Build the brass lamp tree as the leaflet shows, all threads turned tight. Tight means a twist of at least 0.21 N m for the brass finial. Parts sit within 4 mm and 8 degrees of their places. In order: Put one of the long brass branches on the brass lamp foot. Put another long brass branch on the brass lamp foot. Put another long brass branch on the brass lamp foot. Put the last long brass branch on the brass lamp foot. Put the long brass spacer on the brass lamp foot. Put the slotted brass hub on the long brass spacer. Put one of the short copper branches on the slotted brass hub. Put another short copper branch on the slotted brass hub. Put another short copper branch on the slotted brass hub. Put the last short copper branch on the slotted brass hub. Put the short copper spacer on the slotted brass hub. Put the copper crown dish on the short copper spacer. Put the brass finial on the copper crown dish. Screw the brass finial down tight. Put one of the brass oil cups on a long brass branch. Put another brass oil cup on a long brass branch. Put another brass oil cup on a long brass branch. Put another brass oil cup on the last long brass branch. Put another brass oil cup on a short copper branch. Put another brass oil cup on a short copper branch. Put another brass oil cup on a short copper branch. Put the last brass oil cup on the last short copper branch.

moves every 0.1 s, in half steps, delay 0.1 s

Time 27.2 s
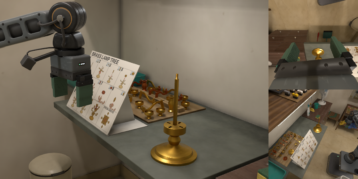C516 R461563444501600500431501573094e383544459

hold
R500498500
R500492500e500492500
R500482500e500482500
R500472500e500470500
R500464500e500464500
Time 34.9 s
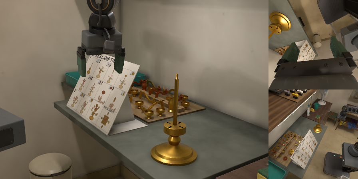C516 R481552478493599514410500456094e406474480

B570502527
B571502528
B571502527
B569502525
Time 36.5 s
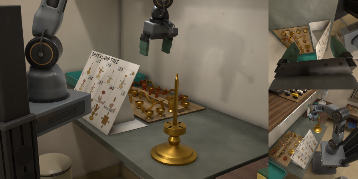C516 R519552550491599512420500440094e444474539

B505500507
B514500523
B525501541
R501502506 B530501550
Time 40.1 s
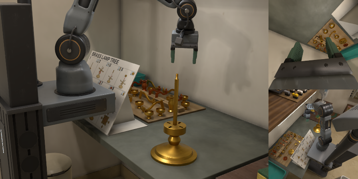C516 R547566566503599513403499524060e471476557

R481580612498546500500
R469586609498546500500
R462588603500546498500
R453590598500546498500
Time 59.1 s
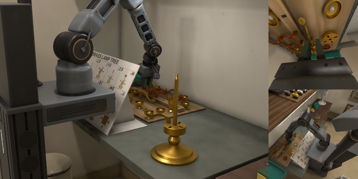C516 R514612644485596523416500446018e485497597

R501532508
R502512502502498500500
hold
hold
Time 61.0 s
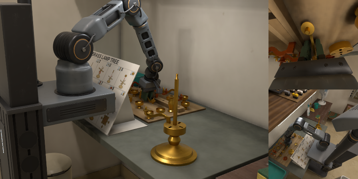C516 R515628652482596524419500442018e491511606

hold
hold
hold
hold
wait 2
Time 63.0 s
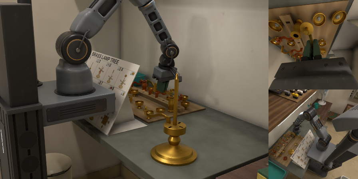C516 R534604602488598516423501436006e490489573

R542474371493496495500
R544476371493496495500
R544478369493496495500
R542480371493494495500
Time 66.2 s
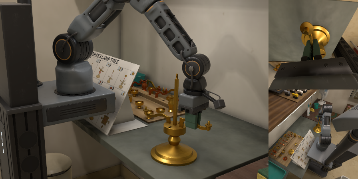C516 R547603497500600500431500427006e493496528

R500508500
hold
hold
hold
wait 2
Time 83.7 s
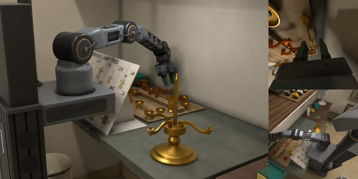C516 R549616677529594484581485557035e488541620

R507508483
R509512481
R506520485500502500500
R503528492
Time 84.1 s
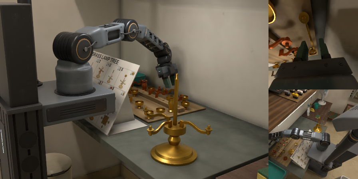C516 R551619674529595485581484556035e489539619

R503532496
R500528498
R500522500
R500514500
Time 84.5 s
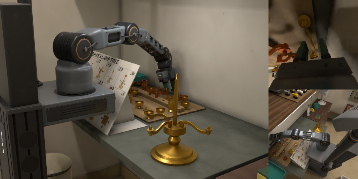C516 R551625673529595485581484556035e490544619

hold
hold
R500498500500500500465
hold
R500500500
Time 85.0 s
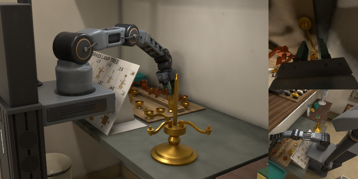C516 R551625674529594485581484556034e490544619

hold
hold
hold
hold
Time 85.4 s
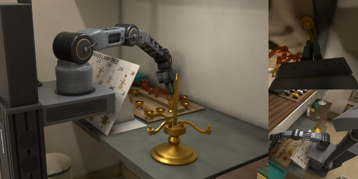C516 R551625674529594485581484556006e490544619

hold
hold
hold
R500480500
R499458496
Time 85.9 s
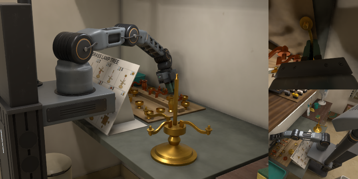C516 R551625673529594484581484556006e490543619

R497438479502508502500
R493436456501516504500
R489440429503522505500
R484448408503524505500
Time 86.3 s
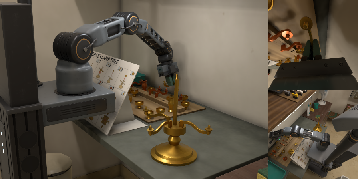C516 R550612665526595484586485548006e490526615

R483452388505528507500
R482456380505532507500
R481460374505536507500
R480464369505536507500
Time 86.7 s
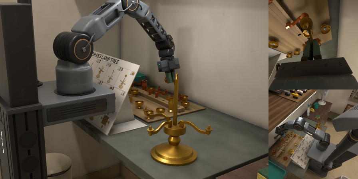C516 R546603641518597483595487527006e489504602

R480468367505536507500
R480470365507538507500
R482474366507540505500
R482476366507540505500
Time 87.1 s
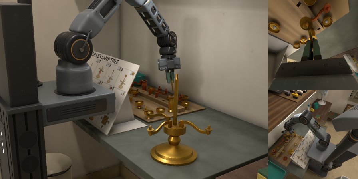C516 R542598617510598484599490504006e487494590

R482478366507540505500
R484478366510538503500
R486480366508538501500
R486484364508538501500
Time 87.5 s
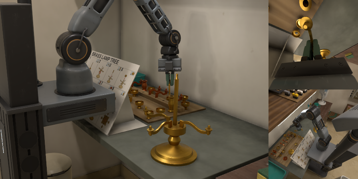C516 R538593586504599489596494473006e482482571

R488486365508536501500
R490488365508536501500
R493492363508536501500
R496496366508532501500
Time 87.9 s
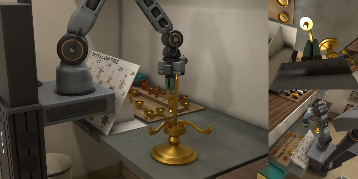C516 R536591558501600495586497449006e478479558

R500504370506530499500
R506508382504528499500
R510514408504520499500
R513516439502514498500
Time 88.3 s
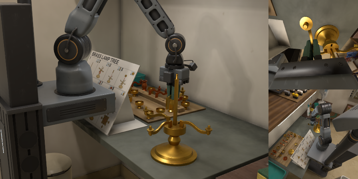C516 R536592534501600500575500434006e480481548

R510512471
R506504489
hold
hold
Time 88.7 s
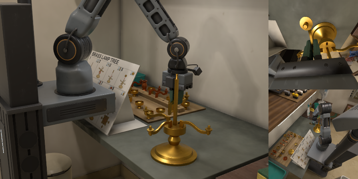C516 R538594530501600500573499431006e482482546

R515500482
R530504462
R538508451
R533514455
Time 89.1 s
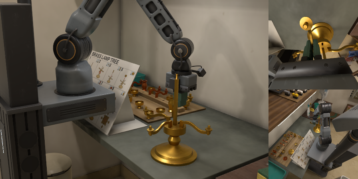C516 R543595524501600500573500431006e486485542

R521516471
R508518489
R500512500
hold
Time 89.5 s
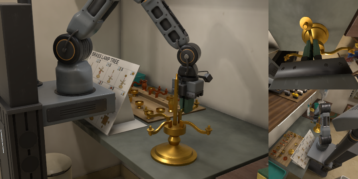C516 R545598520501600500573499431006e489488540

hold
hold
R500512500
R500524500
R500526500
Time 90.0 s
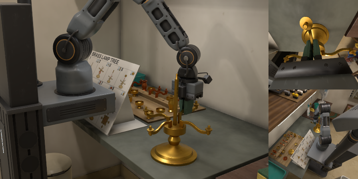C516 R545601520501600500573499431006e491489540

R500518500500500500512
R500508500
hold
hold
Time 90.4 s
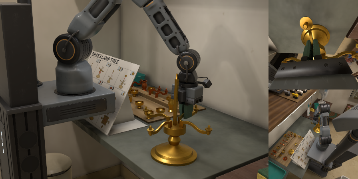C516 R545603520501600500573499431012e492490539

hold
hold
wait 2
R500478500
R499458504500498500534
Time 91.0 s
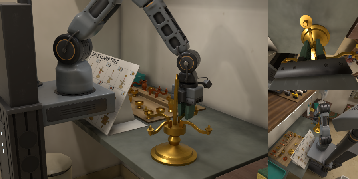C516 R545603520501600500573499431018e491490539

R501450522505492497500
R501458549511484492500
R503470587518476487500
R502482620525468482500
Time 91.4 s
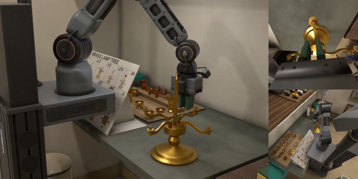C516 R545594525504600504577500436019e486485542

R501494640531462481500
R500502644535458481500
R500508646537456483500
R500510648541456486500
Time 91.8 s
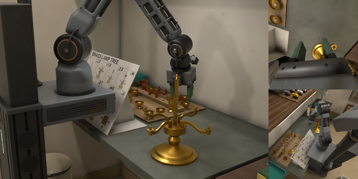C516 R545593555513595529592499461052e484483551

R498514647542456490500
R496518645542456492500
R494522645541456494500
R495526641541458498500
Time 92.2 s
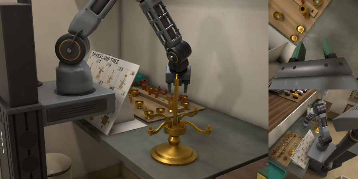C516 R545596586505582557600500492052e493489558

R494532633538462502500
R494538618534468503500
R493540584524476502500
R497536548516484502500
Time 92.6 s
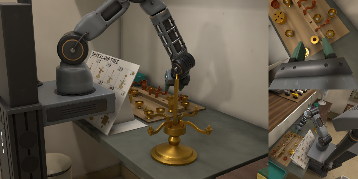C516 R544602610489567573599500516052e502498566

R499522520510492502500
hold
hold
hold
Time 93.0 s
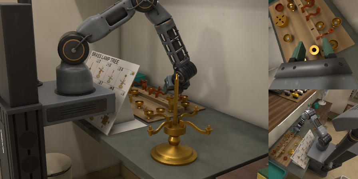C516 R543606616482561577597499523052e507505569

R500512498
R499522494500498500500
R499532494
R499536496
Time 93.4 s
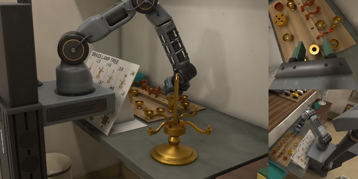C516 R543609615482561577597499524052e508508569

R498534500
R500524500
R502512500
hold
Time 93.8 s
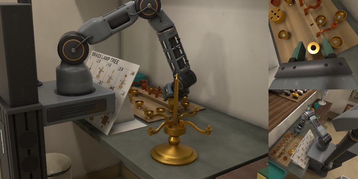C516 R543615615482561577597499524052e511512569

hold
R498500500500500500460
R498500500500500500460
R500500500500500500460
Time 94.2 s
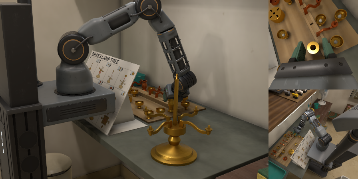C516 R543616615482561577597499524051e511512569

hold
R500500500500500500460
R500500500500500500467
hold
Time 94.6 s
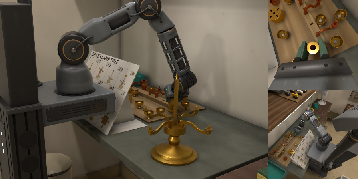C516 R543616615482561577597499524031e511512569

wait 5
R485486494
R472470488
R467440479500506500500
R469414467500512500500
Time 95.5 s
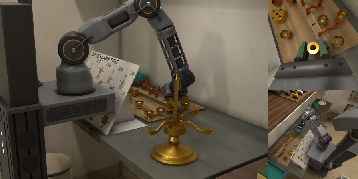C516 R539612613482562577597499523031e507505568

R475396450500518500500
R482390432500524500500
R492394418500526500500
R498398409500528500500
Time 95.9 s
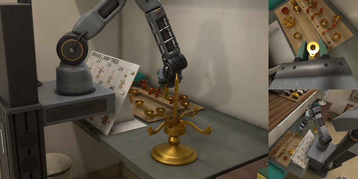C516 R535594604492562578599499511031e495491561

R505404402502530502500
R508410398502532502500
R512414393500534500500
R515418391500534500500
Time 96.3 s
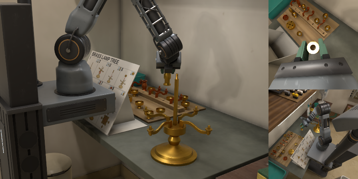C516 R535572581511561578599499486031e473477551

R517422387500534500500
R518426383500534500500
R518430381500534500500
R519434377500534500500
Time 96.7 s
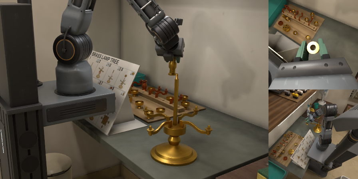C516 R538558561528561574594499466031e463474548

R519440373500532500500
R519446373500532500500
R515456375500530500500
R508468380500528500500
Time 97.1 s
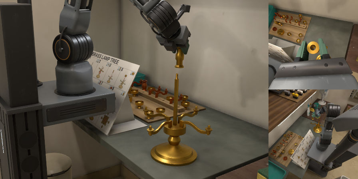C516 R541545536544561566583499445031e459473545

R500490407500522500500
R495508441500514500500
R494510473498508500500
hold
